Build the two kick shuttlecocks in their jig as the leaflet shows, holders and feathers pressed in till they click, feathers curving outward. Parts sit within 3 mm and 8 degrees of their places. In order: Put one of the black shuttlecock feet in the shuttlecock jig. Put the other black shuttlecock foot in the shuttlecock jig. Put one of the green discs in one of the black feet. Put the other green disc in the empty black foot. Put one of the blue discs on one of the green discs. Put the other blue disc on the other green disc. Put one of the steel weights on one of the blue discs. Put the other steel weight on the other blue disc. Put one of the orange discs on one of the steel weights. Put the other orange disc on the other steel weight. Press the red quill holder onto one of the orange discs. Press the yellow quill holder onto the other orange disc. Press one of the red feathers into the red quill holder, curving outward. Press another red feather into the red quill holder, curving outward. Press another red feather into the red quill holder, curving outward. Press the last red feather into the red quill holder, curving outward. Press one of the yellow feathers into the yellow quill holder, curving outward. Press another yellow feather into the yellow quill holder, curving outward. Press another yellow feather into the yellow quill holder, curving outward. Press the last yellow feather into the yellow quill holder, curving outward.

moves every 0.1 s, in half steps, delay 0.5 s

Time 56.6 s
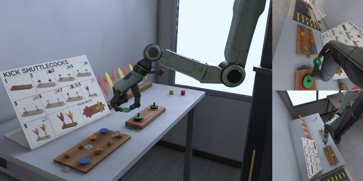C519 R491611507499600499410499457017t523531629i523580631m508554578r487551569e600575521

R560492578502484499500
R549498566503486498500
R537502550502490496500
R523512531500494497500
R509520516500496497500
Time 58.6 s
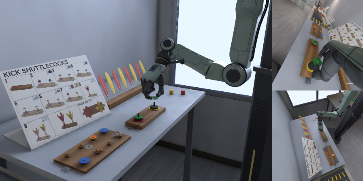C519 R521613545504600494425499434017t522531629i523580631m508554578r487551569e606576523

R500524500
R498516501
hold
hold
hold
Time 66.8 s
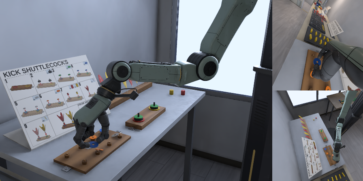C519 R465617447499600500423500436013t522533629i524578631m508552580r486549571e563563501

R547488587
R547488587
R549488586
R549488586
R547488587
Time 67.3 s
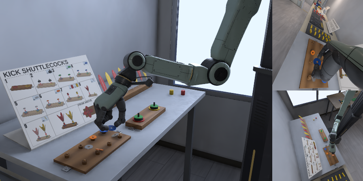C519 R478614471499600500423499436013t522533629i524578631m508553578r486551569e579571513

R546490585
R544490579
R536496565502498499500
R527502550
R515512531
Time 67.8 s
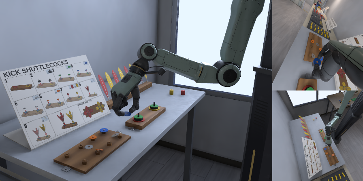C519 R491610495500600499423499436013t522533629i524578631m508553578r486551569e593575520

R505518514
R501514504
R501504502502500499500
hold
R500500500
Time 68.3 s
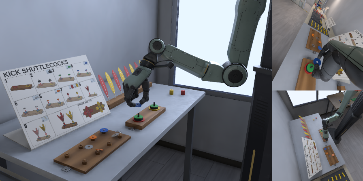C519 R501609513499600500424499435013t522533629i524578631m508553578r486551569e603576522

hold
hold
R500506500496500495500
R500510500491500492500
R500516500489500488500
R498520501489500488500
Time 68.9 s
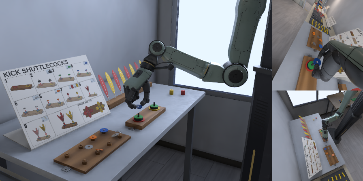C519 R502611514500600500424500435013t522533629i524578631m508553578r486551569e603576522

R498520501491500492500
R501520502494500495500
R502518499
R500518500
R500522500
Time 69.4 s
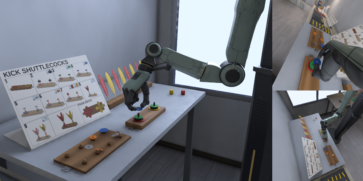C519 R502614513507600494424502435013t522533629i524578631m508553578r486551569e600575522

R500522500
R500514500
hold
hold
Rt500502498i500498499
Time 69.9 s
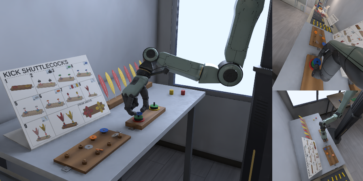C519 R502619513511599490424502435013t522533629i524578631m508553578r486551569e598575523

Rt500501500i500499500
Rt500499500i500501500
hold
Rt500498500i500501500
Rt500498500i500501500
Rt500496500i499505500m500499505r500499504
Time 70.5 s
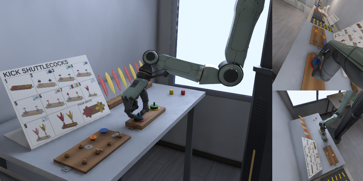C519 R502622513511599490424502435013t522533629i524578631m508553578r486551569e599575523

Rt500493501i499508500m500500507r500499506
Rt500494500i499508499m500500507r500498508
Rm500500506r500499506
hold
Rr500500502
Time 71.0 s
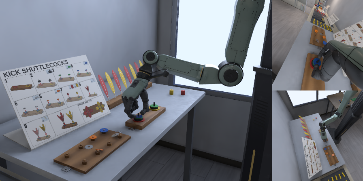C519 R502622513511599490424502435016t522531629i524579631m508553578r486551569e599575523

Rm500500501
hold
R500498500
R500488500
R500476500
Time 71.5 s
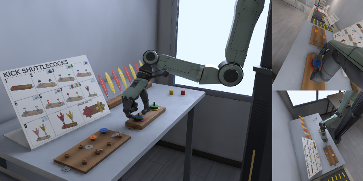C519 R502622513511599490424502435027t522524629i522589630m508552589r486548579e599575523

R500470500
R500474500
R500486500
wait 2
R500498500
R500490500e500490500
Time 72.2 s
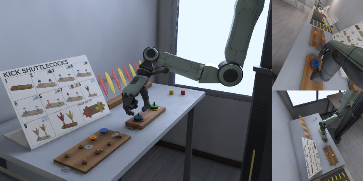C519 R502617513510599490424501435027t522524629i522589630m508552589r486548579e598575523

R500476500e502474499
R500460500e500462500
R500450500e500458500
R500448500e498458501
R500456500e500460500
R500462500e500460500
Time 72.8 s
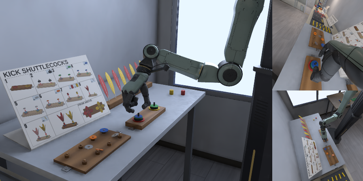C519 R502615513511599490424502435027t522524629i522589630m508552589r486548579e598574523

R500462500e502460499
R500468500e502460499
R500484500e504470499
hold
hold
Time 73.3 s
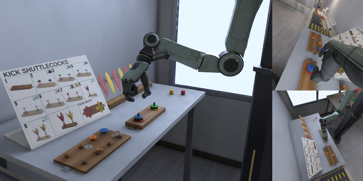C519 R502602513510599490424501435027t522524629i522589630m508552589r486548579e598563523

R501498502
hold
R500498500
R490504493501500502500
R477512482504502502500
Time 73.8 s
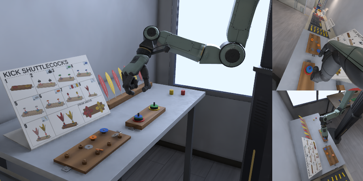C519 R502596513511599490424502435027t522524629i522589630m508552589r486548579e598555523

R459522468504502502500
R442530456504502505500
R429534448506502508500
R424536444506502508500
R423538443506504508500
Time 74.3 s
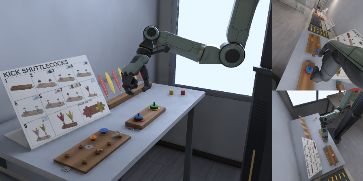C519 R501596513510599490424501435027t522524629i522589630m508552589r486548579e598555523

R424538442506504511500
R432538448504502509500
R445536459503502508500
R465536473502502506500
R485534486
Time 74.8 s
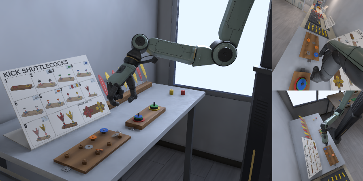C519 R485605501507600495423502436027t522524629i522589630m508552589r486548579e587553522

R496522498501500504500
R498508501
hold
hold
R502516499
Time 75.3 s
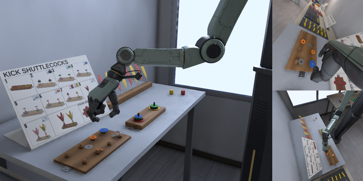C519 R468617488502600500421501438027t522524629i522589630m508552589r486548579e573549518

R503532498
R502536499
R500532500
R501520502
hold
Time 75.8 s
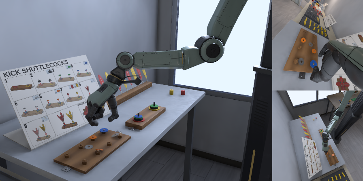C519 R467618488500600500422500438027t522524629i522589630m508552589r486548579e573549518

hold
hold
Rt500504500i500497501
Rt500505500i500495501
Rt500505500i500495500
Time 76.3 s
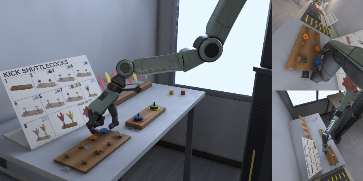C519 R468627488500600500422500438027t522524629i522589630m508552589r486548579e571548517

Rt500503500i501495500
Rt500502500i501495500
Rt500502500i501495500
Rt500502500i500495500
Rt500503500i500499500
Rt500499499i500499499
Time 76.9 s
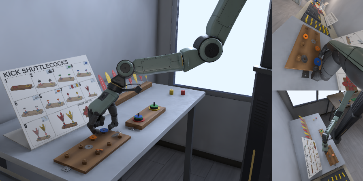C519 R468627488500600500421500438021t522528629i522584631m508552589r486548579e572548517

Rt500501498i500497498m500500498r500500499
Rt500502498i501496498m500500496r500500496
hold
R500490500t500502500i500496499m500500496r500500496
R501476502i500496499m500500496r500500497
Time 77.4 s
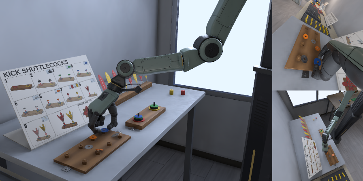C519 R468626488500600500421500438015t522531629i523579631m508552589r486548579e572548517

R512464513t500502499m500500496r500500497
R531460532m500500496r500501497
R547466550500498500500
R559476563499494498500t500502499m500501497r500501498
R565484571499494498500
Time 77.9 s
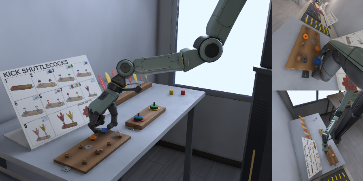C519 R468626488500600500421500438014t522532628i523578630m508552585r487548575e572549517

R565488571499496498500r500501498
R565488571500496497500
R566486573502494499500
R566486573502494499500
R566486573500494497500
